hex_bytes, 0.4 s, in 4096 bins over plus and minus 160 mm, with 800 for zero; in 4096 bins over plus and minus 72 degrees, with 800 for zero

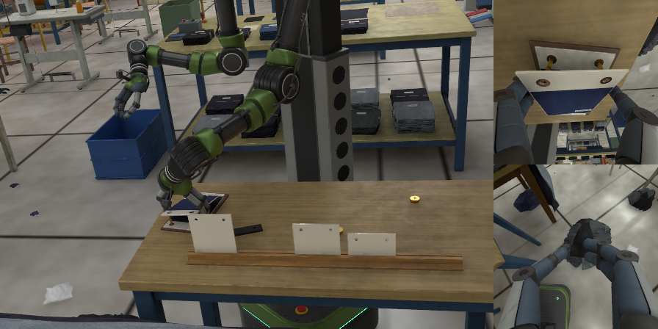R -504 637 1817, -47 74 -47, -70 0 71, 24, tips 0 -21 145, 12 20 147, -12 20 147. L -263 771 1338, 4 95 31, -94 -6 33, 101, tips 0 59 146, 12 -59 147, -12 -59 147. Base. Camera 1670, -5 44 90, 99 12 0

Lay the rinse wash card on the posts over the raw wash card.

800800800800800800CEF80080080080080080080080080080881183E8127597EF35C800800800800800800800800800800800800
